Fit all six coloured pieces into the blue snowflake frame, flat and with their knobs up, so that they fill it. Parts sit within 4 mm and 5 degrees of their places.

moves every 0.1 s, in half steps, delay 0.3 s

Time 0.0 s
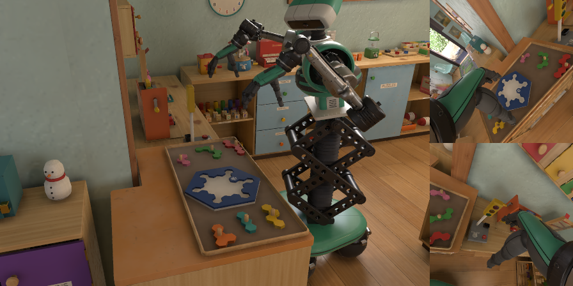C525 R506608647500600500400500503096t515488623i521606624m504606625r487607622l472604602e542573730 L537602538501600500600499497096t515512623i521394624m504394625r487393622l472396602e622611536

hold
R502492501 L503492500
R503476500e510468501 L503478500e482502503
R503458500e518444500 L503460500500500503500e473492503
R503446500500500503500e521434500 L503446500e472478502
R504454501e516448500 L504454501e477474502
R500456500e514450499 L500456500e482470503
R497462500e514452499 L497462500e489468504
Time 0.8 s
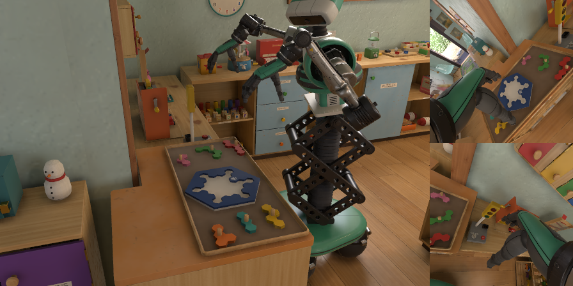C525 R506600647499600501400499503096t515488623i521606624m504606625r487607622l472604602e544563730 L538595538500600500600500497096t515512623i521394624m504394625r487393622l472396602e617609536

R498464499e514452499 L497462500e488468505
R500464500e513452501 L500462500e486470507
R499472502498500499500e511456499 L499470502498500499500e486476509
Re507474501 Le485492511
L497498500
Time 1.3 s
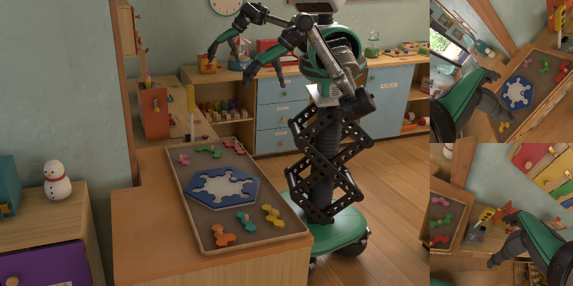C525 R506589647499600501400499503096t515488623i521606624m504606625r487607622l472604602e548550730 L538584538500600500600500497096t515512623i521394624m504394625r487393622l472396602e613601537

R497504500
hold
hold
hold
B500503501
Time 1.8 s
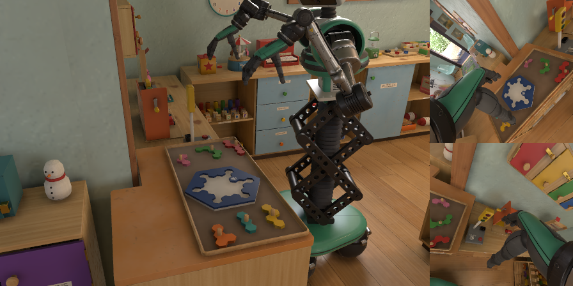C525 R506588647500600500400500503096t515488623i521606624m504606625r487607622l472604602e549547730 L537583538501600500600499497096t515512623i521394624m504394625r487393622l472396602e611600539

B501509504
B503517508
R499500492 B504524511
B504532515
B505539518
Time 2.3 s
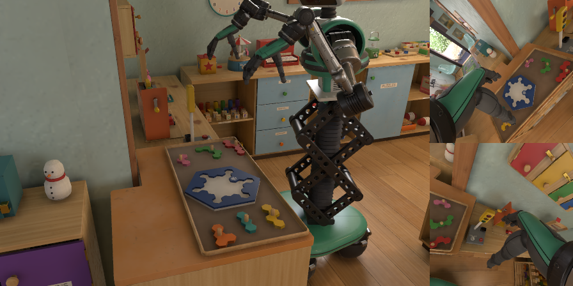C525 R506588643500600499400500502096t515488623i521606624m504606625r487607622l472604602e548547726 L538582534501600499600499498096t515512623i521394624m504394625r487393622l472396602e612600535

B506545520
B507549522
B507554525
B507557527
B507560528
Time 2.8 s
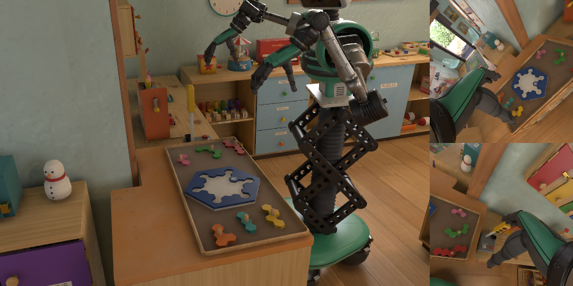C525 R504588613500600500400500495096t515488623i521606624m504606625r487607622l472604602e540547699 L544582507501600499600499505096t515512623i521394624m504394625r487393622l472396602e617600513

B508561528
B508562528
B508561528
B508560527
B507557526
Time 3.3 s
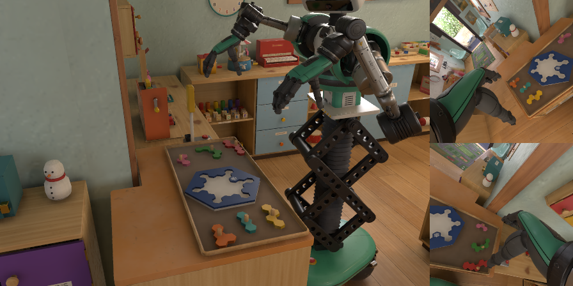C525 R505588569500600500401500485096t515488623i521606624m504606625r487607622l472604602e533547659 L555582468501600500599499515096t515512623i521394624m504394625r487393622l472396602e628600482

B507553524
B506548522
R501498504500500500500 B506543520
B505537517
B504530514
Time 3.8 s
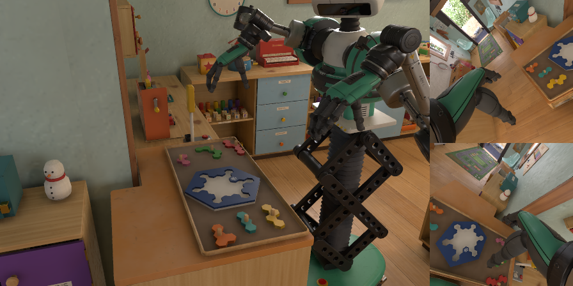C525 R509588532500600500403500477096t515488623i521606624m504606625r487607622l472604602e529547628 L568583435501600500597499523096t515512623i521394624m504394625r487393622l472396602e638600458

B503522510
B503515507
hold
hold
hold
